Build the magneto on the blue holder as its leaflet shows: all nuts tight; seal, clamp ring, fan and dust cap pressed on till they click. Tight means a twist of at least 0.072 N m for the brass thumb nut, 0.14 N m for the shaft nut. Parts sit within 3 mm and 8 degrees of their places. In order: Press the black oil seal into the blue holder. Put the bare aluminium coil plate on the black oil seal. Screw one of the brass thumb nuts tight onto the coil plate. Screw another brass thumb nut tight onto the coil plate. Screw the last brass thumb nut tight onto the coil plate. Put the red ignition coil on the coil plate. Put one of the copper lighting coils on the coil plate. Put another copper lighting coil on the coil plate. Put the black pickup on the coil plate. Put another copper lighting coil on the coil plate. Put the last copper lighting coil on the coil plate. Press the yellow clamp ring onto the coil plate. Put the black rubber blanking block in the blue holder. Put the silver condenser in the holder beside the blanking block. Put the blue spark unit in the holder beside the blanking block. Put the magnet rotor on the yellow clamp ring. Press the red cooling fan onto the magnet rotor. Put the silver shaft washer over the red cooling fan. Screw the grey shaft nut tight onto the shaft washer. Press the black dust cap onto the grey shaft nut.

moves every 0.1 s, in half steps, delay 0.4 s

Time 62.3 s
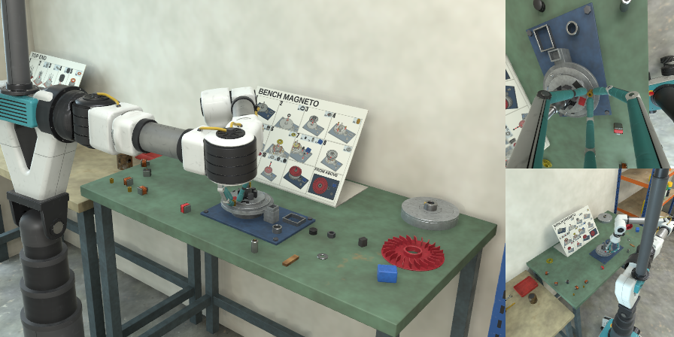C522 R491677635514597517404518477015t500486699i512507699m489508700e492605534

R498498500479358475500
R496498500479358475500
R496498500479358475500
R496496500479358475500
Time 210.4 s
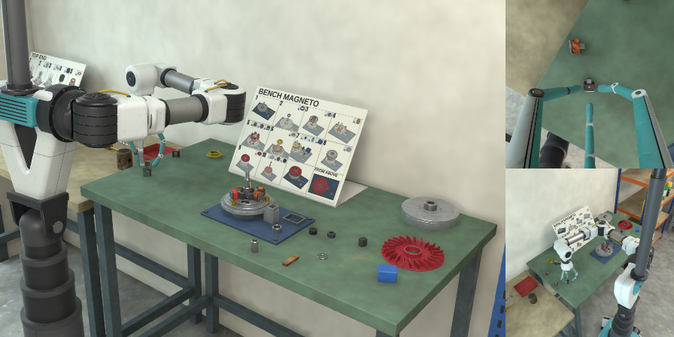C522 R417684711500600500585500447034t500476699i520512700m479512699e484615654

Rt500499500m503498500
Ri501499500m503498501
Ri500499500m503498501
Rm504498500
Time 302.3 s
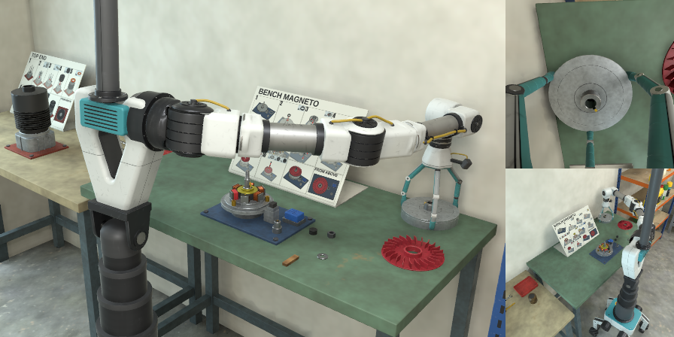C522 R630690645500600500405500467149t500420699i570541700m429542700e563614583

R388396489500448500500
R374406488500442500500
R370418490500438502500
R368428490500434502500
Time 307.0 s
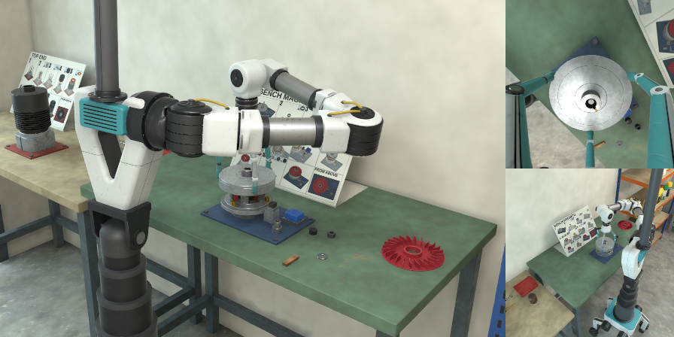C522 R499666646500600500597500475149t500421699i570542700m429542700e563610588

R496512498
R496516498
R496516498
R496512498e501504486
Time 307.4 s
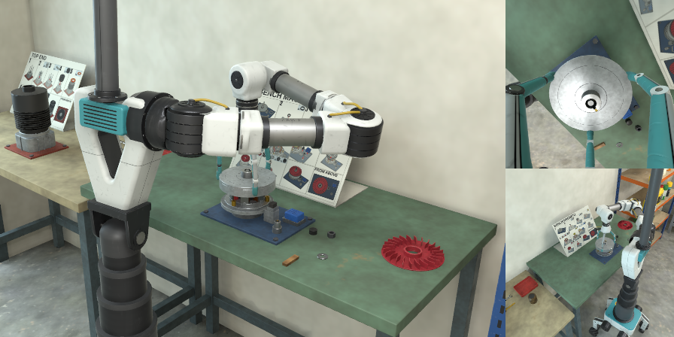C522 R499668647500600500597500475149t500421699i570542700m429542700e563611588

R496508498e501502486
R496502498e501500488
Re501500490
hold
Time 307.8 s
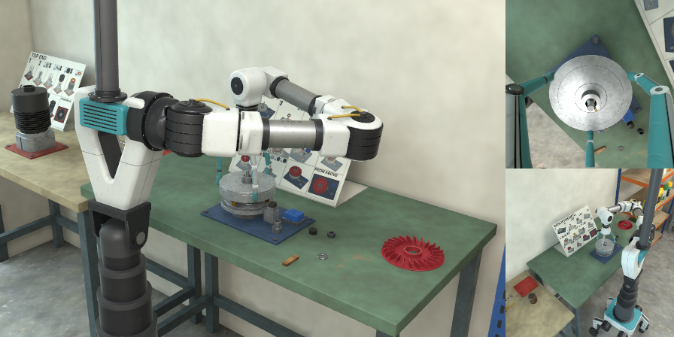C522 R499672646500600500597500475149t500421699i570542700m429542700e563613587

hold
R496502500t500519502i476485503m524485503
R496498500t500501500i500500501m499500500
Rt500499500i501500500
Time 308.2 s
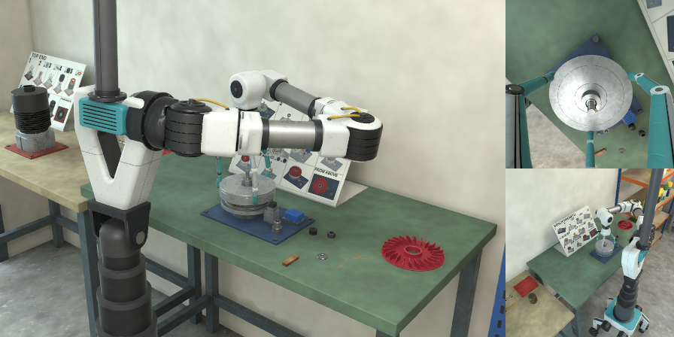C522 R499673646500600500597500475149t500421699i570542700m429542700e563613587

R498494498t500498500i501500500m499500500
R498492498t500498500i501500500m499500500
R498484500t500498500i502501500m498501500
R496456500t500490500i507504500m493503500
R496424500t500492501i506503500m494502500
R496396500i503501500m497500500e500454508
R496390500i499498500m501499500e500448508
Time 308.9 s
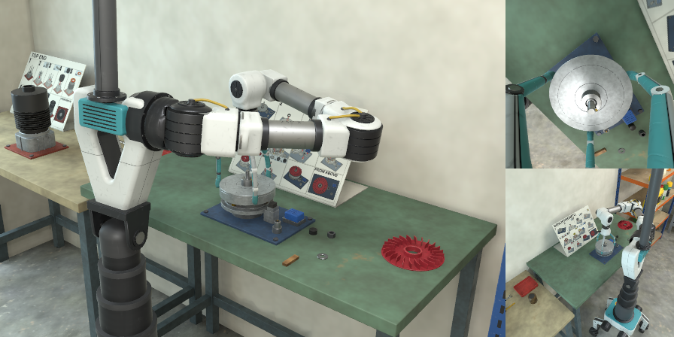C522 R499673646500600500597500475155t500418699i573543700m427544700e563613587

R496416500m501499500
hold
hold
hold
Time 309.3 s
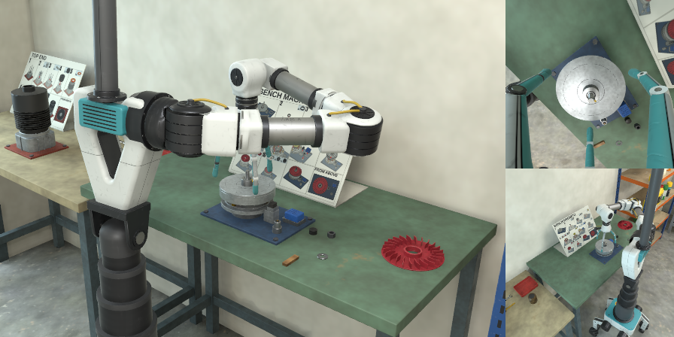C522 R499661646500600500597500475170t500409700i579546700m421546700e563606589

hold
hold
hold
R498498502
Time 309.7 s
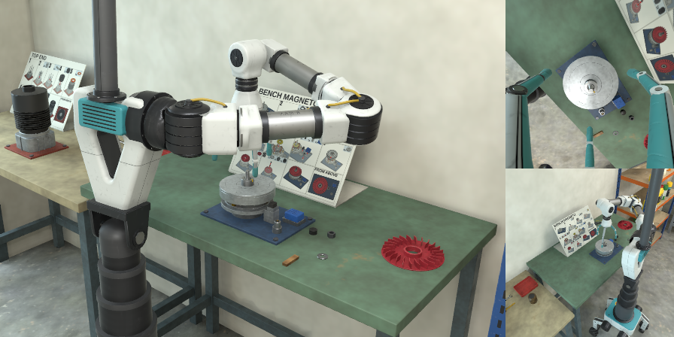C522 R499653646500600500597500475168t500409700i578545700m422545700e563603590

hold
hold
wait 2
Rt500509501i492495501m508495501
Rt500522505i481489505m519489505
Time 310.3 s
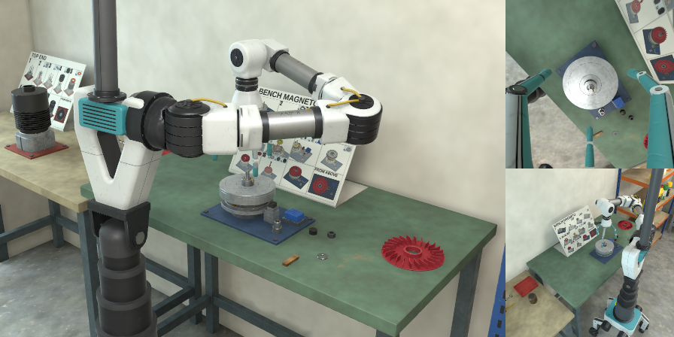C522 R499653647500600500597500475168t500409700i578545700m422545700e563603590

Rt500522504i481489504m519489504
Rt500522503i481489503m519489503
Rt500520502i481489502m519489502
Rt500518501i483490501m517490501
Rt500514499i487492499m514492499
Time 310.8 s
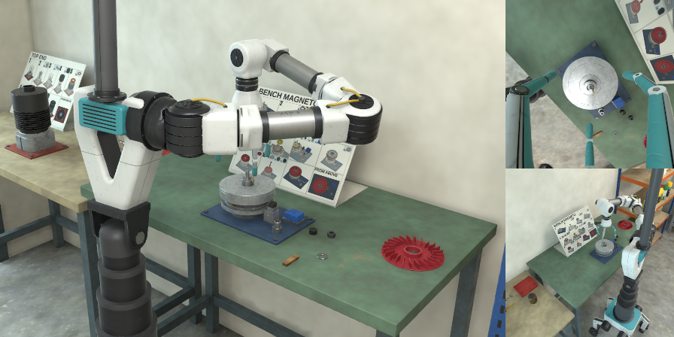C522 R499653647500600500597500475131t500428704i562536704m438536704e563603590

Rt500508498i492496498m508495498
Rt500507498i494497498m506496498
Rt500508497i494497497m506496497
Rt500508497i494496497m506497497
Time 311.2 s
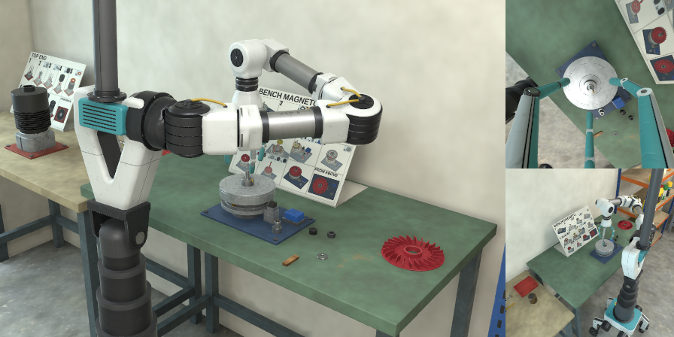C522 R499653647500600500597500475087t500449705i543525705m457525705e563603590

Rt500508497i494496497m506497497
Ri496498498
Rm502499499
R513498489t500503499i497498499m503498499
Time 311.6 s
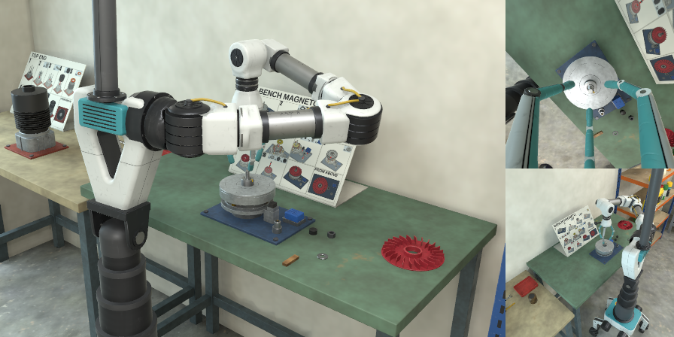C522 R499653647500600500597500475066t500460702i534520702m466519702e563603590

R546494473t500507498i492495498m509495498
R581496453500502500500t500503500i498499500m503499500
R610502438t500498501i501501501m498501501
R626512429500504500500t500496501
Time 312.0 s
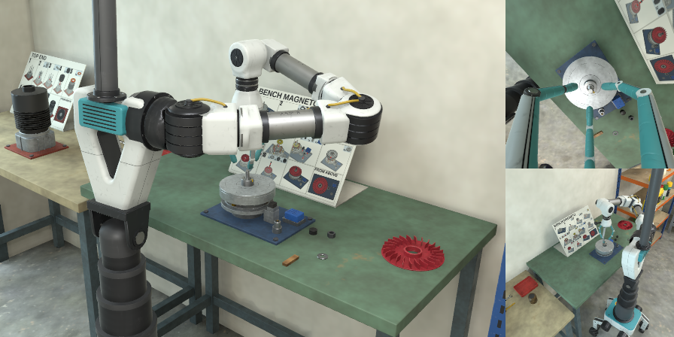C522 R500653646500600500597500475054t500467700i529517699m471517699e563603590

R633520428
R631528428500504498500
R631534428498504498500
R630536430498504498500
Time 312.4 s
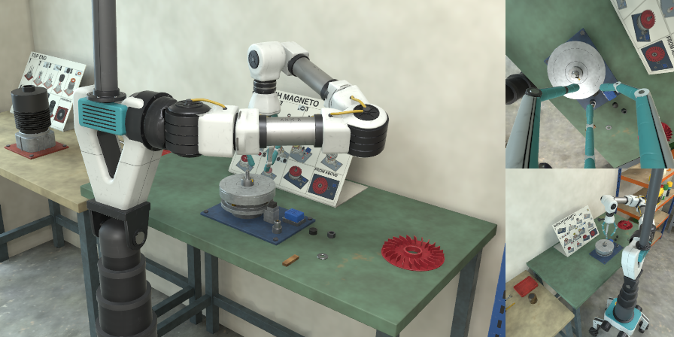C522 R514653639500600500597500474049t500468700i527515699m473516699e564605574

R630538430500504498500
R628538430500504498500
R629540428500504498500
R629542428500504498500e464496436
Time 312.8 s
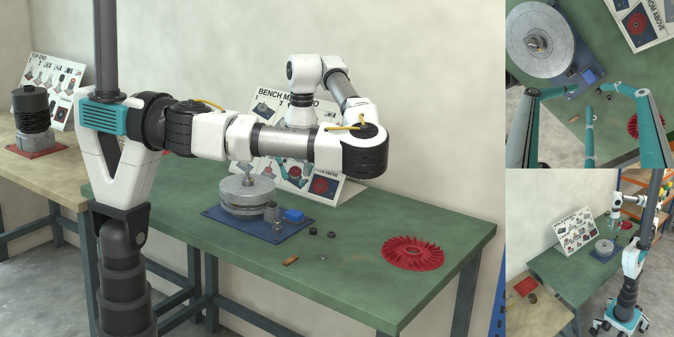C522 R537658627499600500596501472052t500467699i528516700m472516700e559606546

R630544430500504498500e469498452
R628544430500504498500
R628546430500504498500
R626548429500504498500
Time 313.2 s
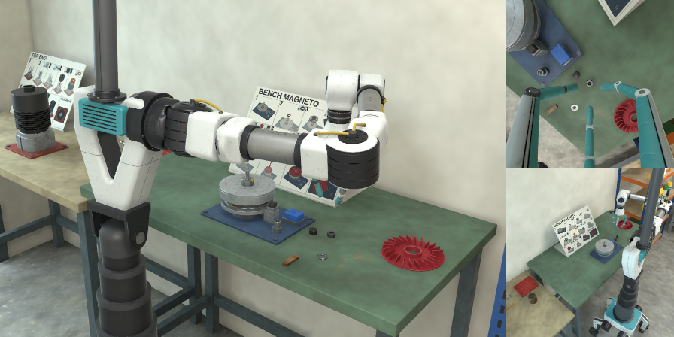C522 R559665615499600500595501470052t500467699i528516700m472516700e551604529

R626550429500504496500
R614552437500504496500
R593556450
R562546466
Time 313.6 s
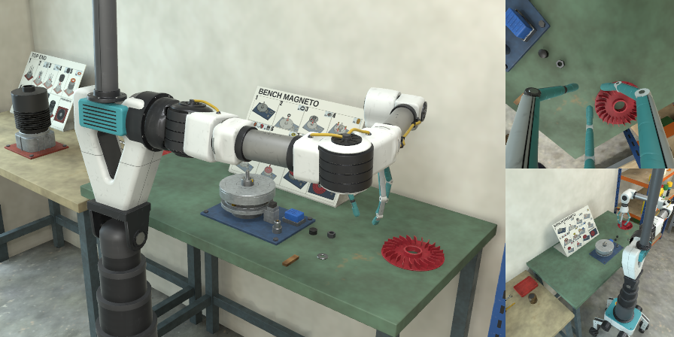C522 R585675602499600500594501467052t500467699i528516700m472516700e546603521

R531528482
hold
hold
hold
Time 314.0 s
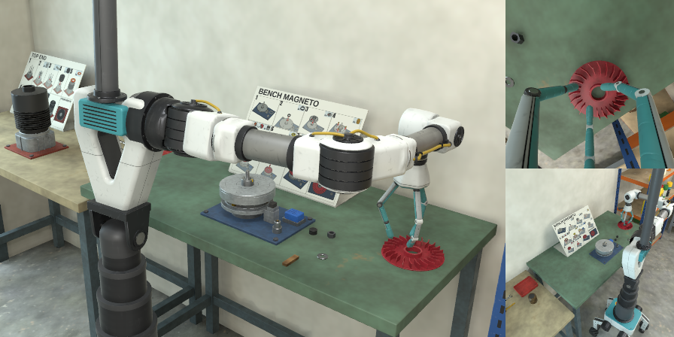C522 R601683593499600500594501466052t500467699i528516700m472516700e546603522

hold
R502500502500502500500
R508504504
R506512504
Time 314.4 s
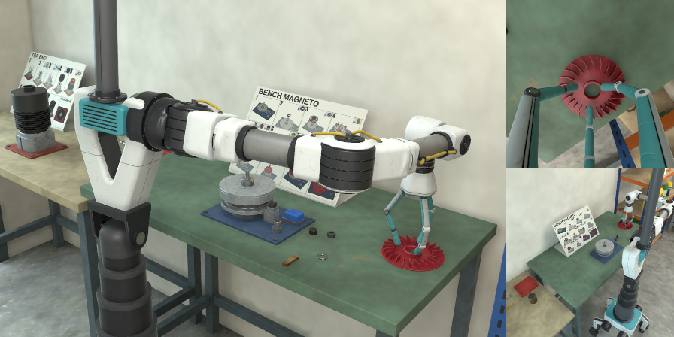C522 R604686591500600500594500466052t500467699i528516700m472516700e547603522

R502518502
R498518500
R498516500
hold
hold
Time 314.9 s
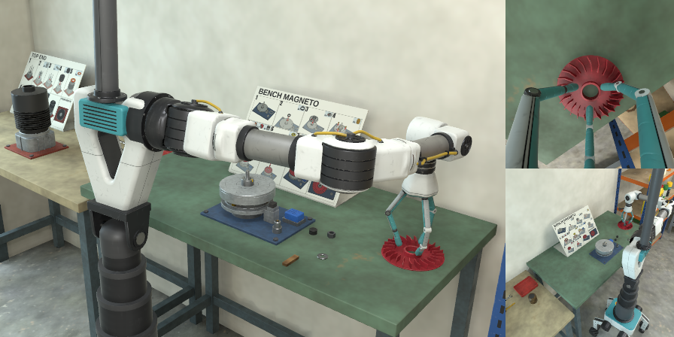C522 R605687592500600500594500465052t500467699i528516700m472516700e547604523

hold
hold
Rt500505500i496497500m505498500
hold
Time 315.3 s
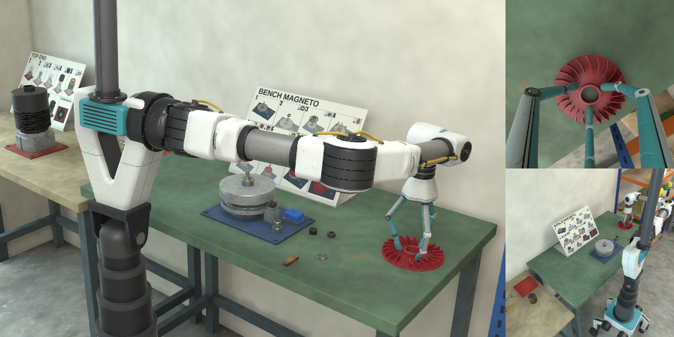C522 R606690592500600500594500465052t500467699i528516700m472516700e548604524

Rt500505500i496497500m505497500
Rt500505500i495498500m504497500
Rt500505500i499500500m500499500
Rt500503499i496498499m504497499
Rt500508497i488493496m513493496
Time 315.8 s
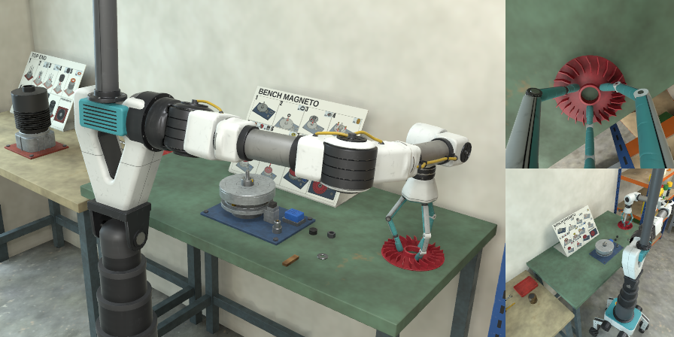C522 R605690592500600500594500465045t500471699i525514700m475515700e548604524

Rt500514496i480488493m521488493
Rt500516495i478487492m522487492
hold
Ri479488493m521488493
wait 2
